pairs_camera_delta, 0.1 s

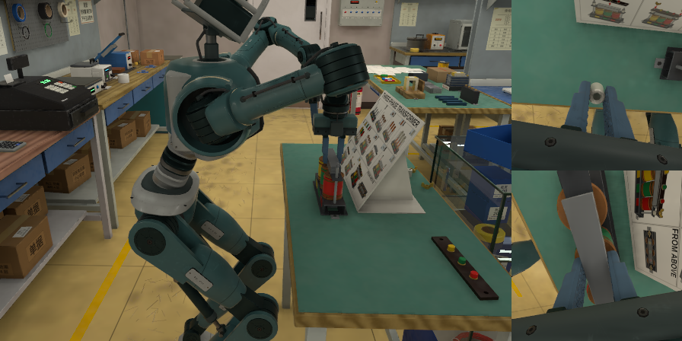R 208 -33 1176, 0 93 37, 100 1 -2, 26. L 193 -163 1402, 13 93 35, -16 37 -92, 17. Base. Camera 525, 0 -93 -37

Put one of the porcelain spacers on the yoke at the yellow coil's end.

R: position x=+0 y=+0 z=+0 rotation rx=-0.1 ry=+0.0 rz=-0.1 grip=-8 | L: position x=+0 y=+0 z=-1 rotation rx=+0.0 ry=+0.5 rz=+0.2 grip=-3
